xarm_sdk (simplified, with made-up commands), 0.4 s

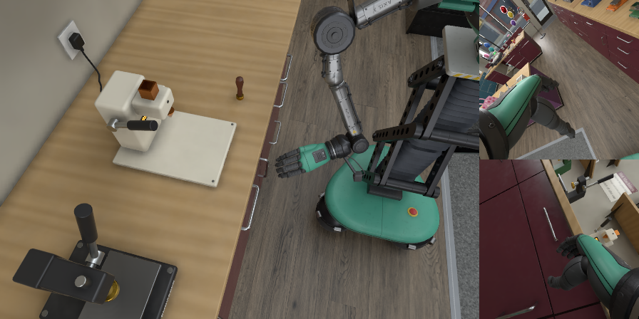R 300 -489 78, 0 -66 -75, 71 -52 46, 57, tips 15 11 124, 22 83 125, 4 83 125, -12 83 121, -27 86 109. L 549 -8 647, 0 0 -100, -100 0 0, 96, tips 15 12 123, 21 -106 124, 4 -106 125, -13 -107 122, -28 -104 102. Camera 777 -510 937, -48 -14 -87, -25 97 -2
right.set_servo_cartesian([299.8, -489.4, 78.3, 148.3, 28.1, 37.6])
right.set_gripper_position(508)
right.move_thumb(14.8, 10.6, 124.5)
right.move_index(21.5, 83.0, 125.3)
right.move_middle(3.8, 82.9, 124.9)
right.move_ring(-12.4, 83.4, 121.5)
right.move_little(-27.3, 85.8, 109.0)
left.set_servo_cartesian([549.0, -7.7, 646.6, 180.0, 0.0, -89.9])
left.set_gripper_position(850)
left.move_thumb(15.0, 11.9, 123.1)
left.move_index(21.1, -105.6, 124.2)
left.move_middle(4.0, -106.2, 125.3)
left.move_ring(-12.6, -106.9, 121.5)
left.move_little(-28.2, -104.3, 102.2)

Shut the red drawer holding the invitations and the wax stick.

finish()
